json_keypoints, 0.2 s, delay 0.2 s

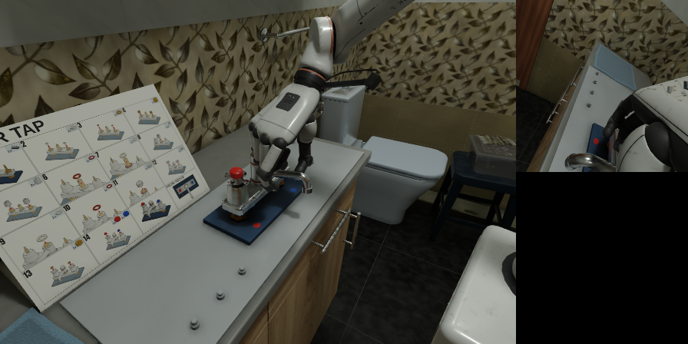R 519 98 111, 1 0 -100, 4 100 0, 35, tips 22 27 162, 22 104 163, 9 62 106, -14 57 94, -30 56 84. Base. Camera 192 515 453, 60 -61 -52, -72 -69 -2
{"arm": {"points": [517.1, 98.2, 230.8, 517.6, 71.0, 110.8, 519.6, 125.7, 110.9], "thumb": [22.0, 27.0, 161.7], "index": [22.2, 104.4, 162.5], "middle": [8.9, 61.7, 105.7], "ring": [-13.8, 56.9, 93.7], "little": [-29.9, 55.6, 84.3]}, "base": [0.0, 0.0, 0.000]}

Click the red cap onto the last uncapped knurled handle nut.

{"arm": {"points": [514.5, 102.2, 230.9, 515.1, 76.5, 110.8, 517.0, 128.8, 111.0], "thumb": [22.4, 29.5, 160.9], "index": [22.1, 104.3, 162.3], "middle": [8.9, 61.6, 105.1], "ring": [-13.9, 57.4, 93.4], "little": [-29.6, 55.8, 83.9]}, "base": [0.0, -0.1, 0.000]}
